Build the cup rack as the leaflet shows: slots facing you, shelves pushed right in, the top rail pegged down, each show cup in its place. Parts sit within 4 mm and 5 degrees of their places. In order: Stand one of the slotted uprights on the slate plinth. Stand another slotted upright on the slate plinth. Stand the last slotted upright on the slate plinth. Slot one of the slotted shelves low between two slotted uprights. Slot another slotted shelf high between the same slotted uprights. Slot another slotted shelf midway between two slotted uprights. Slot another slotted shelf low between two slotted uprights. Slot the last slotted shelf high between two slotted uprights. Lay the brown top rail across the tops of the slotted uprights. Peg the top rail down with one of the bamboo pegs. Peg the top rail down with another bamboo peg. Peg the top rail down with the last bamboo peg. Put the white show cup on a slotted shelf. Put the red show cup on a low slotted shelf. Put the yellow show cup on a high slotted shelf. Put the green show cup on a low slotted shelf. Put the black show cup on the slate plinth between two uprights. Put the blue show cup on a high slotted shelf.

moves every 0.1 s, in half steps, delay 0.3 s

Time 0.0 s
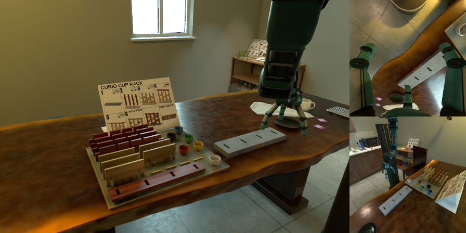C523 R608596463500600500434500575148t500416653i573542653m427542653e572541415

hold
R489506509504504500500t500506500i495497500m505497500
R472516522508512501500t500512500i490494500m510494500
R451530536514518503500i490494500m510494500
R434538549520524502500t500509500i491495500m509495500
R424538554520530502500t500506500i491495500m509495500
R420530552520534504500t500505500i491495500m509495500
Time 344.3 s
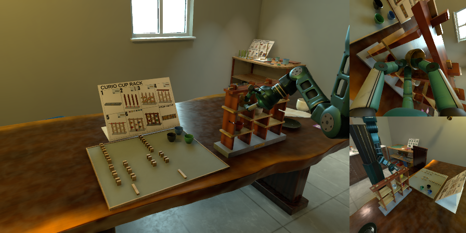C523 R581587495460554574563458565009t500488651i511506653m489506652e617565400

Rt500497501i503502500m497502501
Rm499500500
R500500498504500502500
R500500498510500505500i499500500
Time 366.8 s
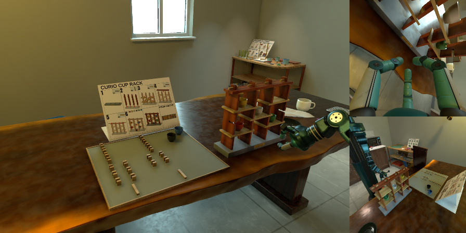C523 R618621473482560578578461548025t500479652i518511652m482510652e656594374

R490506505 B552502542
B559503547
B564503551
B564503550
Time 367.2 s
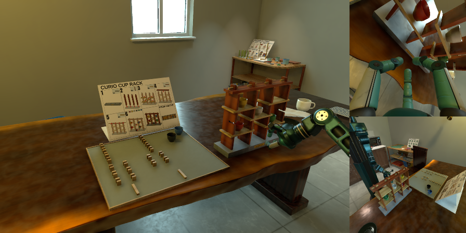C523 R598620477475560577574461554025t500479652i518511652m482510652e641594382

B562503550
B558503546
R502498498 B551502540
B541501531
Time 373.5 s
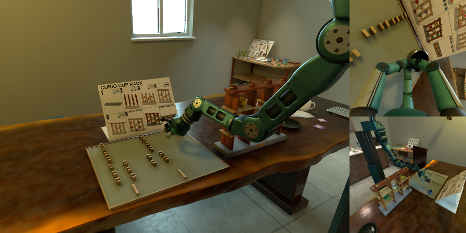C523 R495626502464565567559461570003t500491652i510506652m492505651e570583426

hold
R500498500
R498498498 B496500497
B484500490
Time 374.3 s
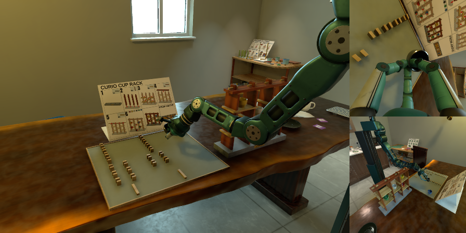C523 R502627504468566568562461568003t500491652i510506652m492505651e578583425

B461499486
B475499494
Ri497497498m501499500
R492506503500500498500
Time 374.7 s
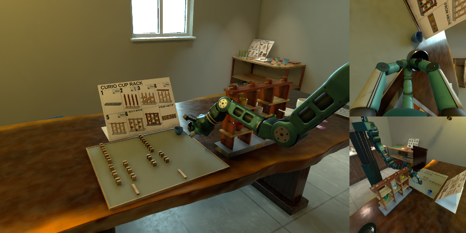C523 R531625503472565570567461563003t500491652i510506652m492505651e599583421

hold
hold
hold
hold
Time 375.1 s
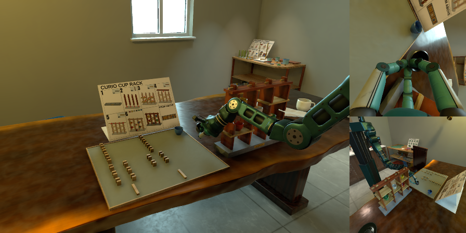C523 R534626502472565570567461563003t500491652i510506652m492505652e601583419

hold
hold
hold
hold
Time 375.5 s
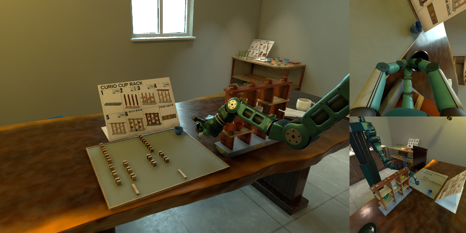C523 R535626502472565570567461563003t500491652i510506652m492505652e601583419

R514502479502498504500i497497498 B500500500
R529506456505496508500i497497498
R543512433507492512500i497497498
R552514420507490514500i497497498
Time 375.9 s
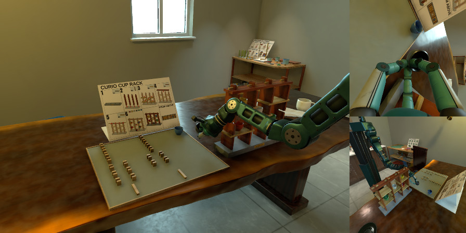C523 R534626502472565571567461563003t500491652i510506652m492505652e602584418

R558514411505492512500i497497498
R560512411505492508500i497497498m502499499
R566514417500492502500t500503498i496496498
R575518428498494498500i496496498
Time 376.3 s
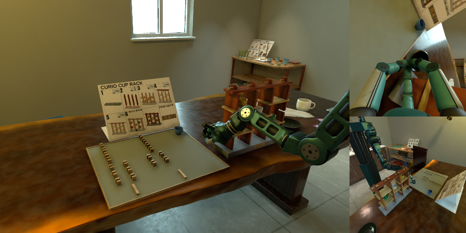C523 R544628487463560571567464565003t500491652i510506652m492505652e616592400

R586520447497498492500i497496498
R596520467497500490500i497496498m502498499
R602514490497502490500i497496498
R605508510499504492500i497496498
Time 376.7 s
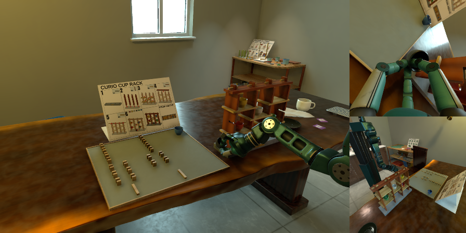C523 R559631470459559569564464568003t500491651i509505652m492505652e627594383

R604502526504506494500i497496498
R603500534506506496500i497496498
R601496541508504497500i496496498
R600494549506504500500i496496498
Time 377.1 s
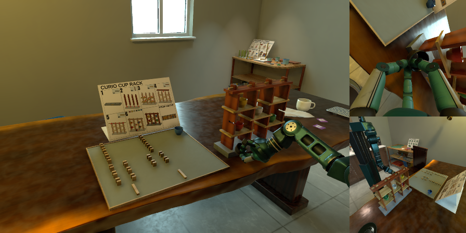C523 R581634468463562569562461568003t500491651i509505652m492505652e628594376

R597498557502502500500t500503499i496496498
R589502563498498500500i496496498
R567506565494496498500i497496498
R543508563494496498500i496496498
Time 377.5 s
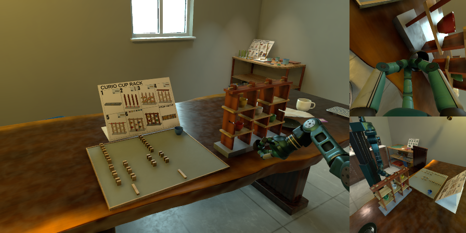C523 R602633477465559573564458565003t500491651i509505652m492505652e626594383

R514508553496498498500i496496498
R495506540t500502499i497496498m501499499
R492502521i497496498
R496500506i497496498
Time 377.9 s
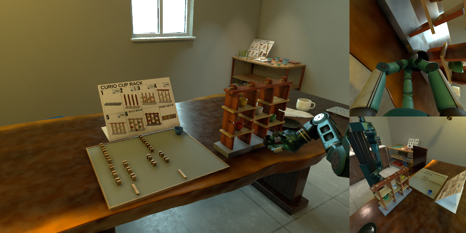C523 R615634490462561570562460568003t500491652i509505652m492505652e630593399

Ri497496497
Ri497496497
Ri497496498
Ri497496498
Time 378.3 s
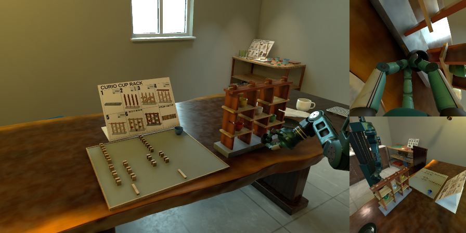C523 R613635494463562570562460568003t500491652i509505653m492505652e631593402

Ri497496498
Ri497496498
Ri497496498
Ri497496498
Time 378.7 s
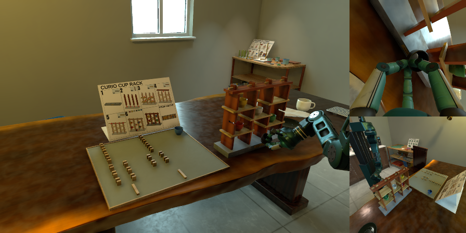C523 R613635494463562570562460568003t500491652i510505652m492505652e631593402

Ri497496498
Ri497496498
R498500502i497496498
R491500515498500500500i497496498
R484502527i497496498
R482504531i497496498
R482502531i497496498
R484500529i497496498
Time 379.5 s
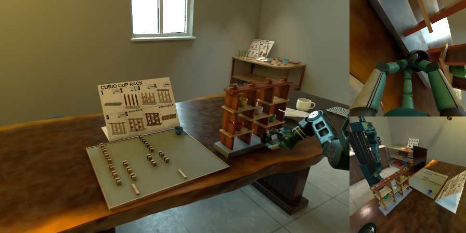C523 R612635496463562569562461568003t500491652i510505652m492505652e631592405

R484500527i497496498
R486502525i497496498
R486500525i497496498
R489502519i497496498
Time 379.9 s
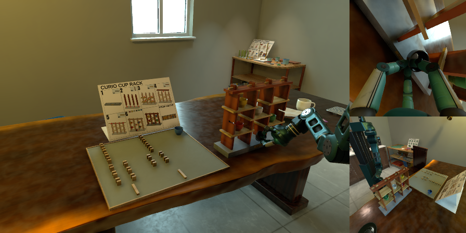C523 R608636503463562569562461568003t500491652i510505652m492505652e630590411

R493504513i497497498
R496504504t500501500i499499500m501500500
Rt500499500i501500500m499500500
Rt500498500i501501500m499501500
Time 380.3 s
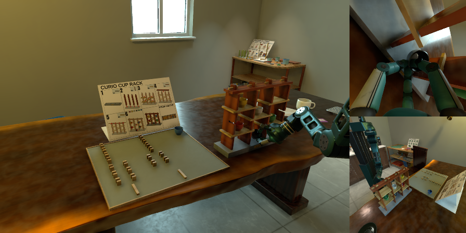C523 R606636508463562569562461568003t500491652i510506652m492505652e630589415

Rt500498500i502501500m498501500
Rt500497500i502501499m497502500
Rt500493500i504503499m494504500
Rt500490500i506504499m491505500
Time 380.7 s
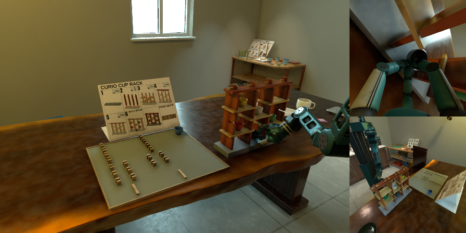C523 R606636508463562569562461568006t500490652i512507653m491505652e630589415

Ri506504500m493504501
R500500500t500496501i503502501m497502501
Rt500500501i500500501
R500498500504500504500i499499500
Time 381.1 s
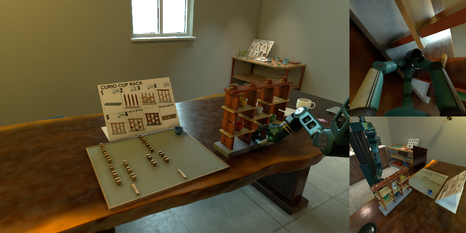C523 R606636508463562569562461568020t500482652i516509652m485509652e630589415

R502498498511500507500
R502498496517500509500
R502498496523500512500
R502498498525500512500
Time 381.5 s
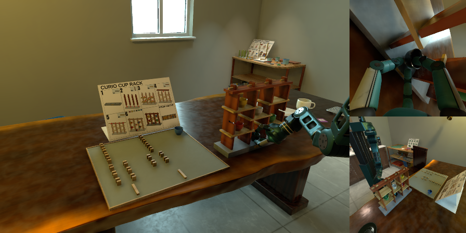C523 R605636508462560570562460567023t500480653i518510653m483510653e630589414

R502500498523500512500
R500500502519500511500
R498502504513500507500
R496500506508500503500
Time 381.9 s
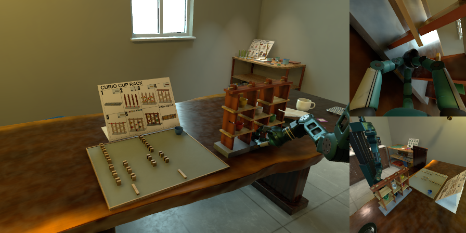C523 R606635508457544579566455561023t500480653i517510652m483510652e631591409

R495500508504500502500
R493500511504500502500
R493500511
R496500506502500502500
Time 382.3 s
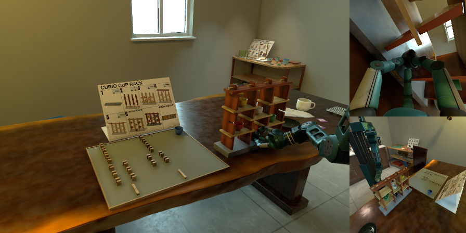C523 R605635509455535582568453557023t500480653i517510652m483510653e631591409

hold
hold
hold
R505492488
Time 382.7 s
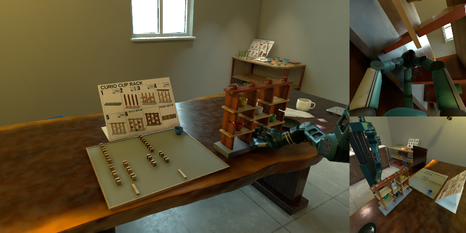C523 R604635511455533583569453556023t500480653i517510652m483510653e631590410

R512488475
R521490458
R528494446500500498500t500498500i501501500m499501500
R529498428496502498500
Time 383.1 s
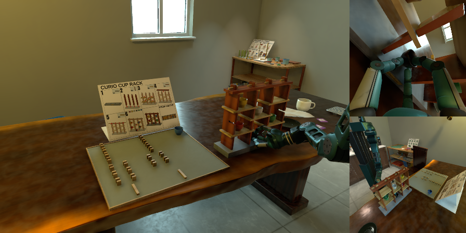C523 R605634509455533583569453556023t500480653i517510652m483510653e631591407

R526500416492504497500
R523500404488506497500
R520500398486506495500
R516498398486506495500
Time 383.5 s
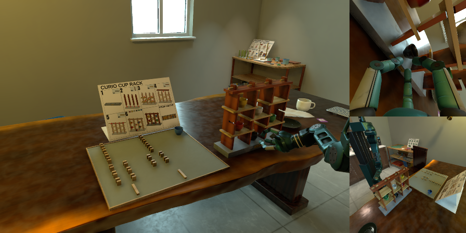C523 R611633496456535583569454556025t500479653i518510652m482510653e629594393

R515496405488508495500
R510496425490506497500
R506498447492504497500
R504498474
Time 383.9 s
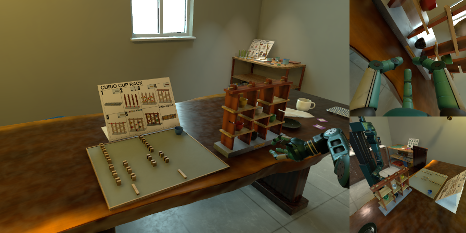C523 R615633474461545580569457558026t500478653i518511652m482511653e622594376

R501500492
hold
R500500500
hold
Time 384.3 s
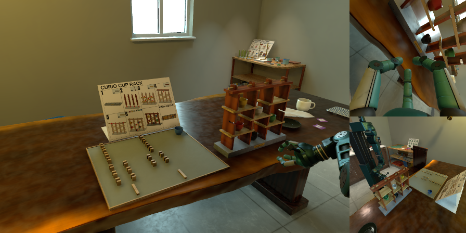C523 R617632465465550579570458558026t500478653i518511652m482511653e619593371

B506500502
B516500506
B527500511
B537501515
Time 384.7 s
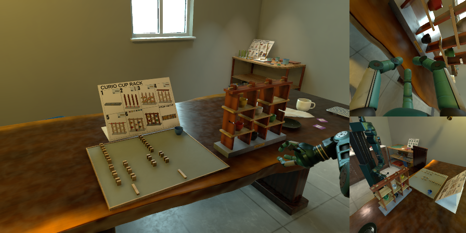C523 R616632465464550579570458558026t500478653i518511652m482511653e618593371

B547501519
B555501520
B560501522
B565501525
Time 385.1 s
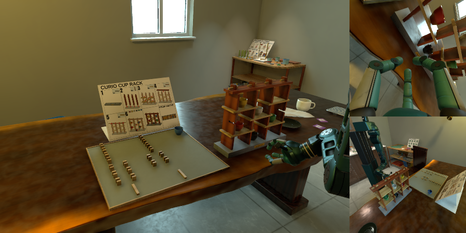C523 R598632470461550577568458561026t500478653i518511652m482511653e605593376

B567502526
B568502527
B566502525
R500500498 B562501523
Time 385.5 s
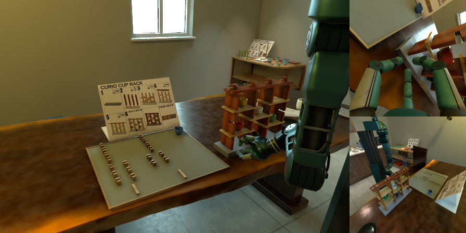C523 R567632477455550574563458566026t500478653i518511652m482511653e580593384

B556501521
B550501519
B541501516
B531501511
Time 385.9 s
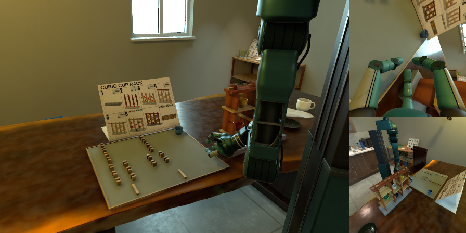C523 R535633483451550571558458570026t500478653i518511652m482511653e555593390

R504498500 B520500507
hold
R506498500
hold
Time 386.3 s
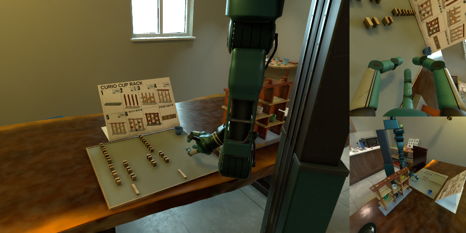C523 R517633484448550569555458572026t500478653i518511652m482511653e542593393

hold
hold
hold
hold
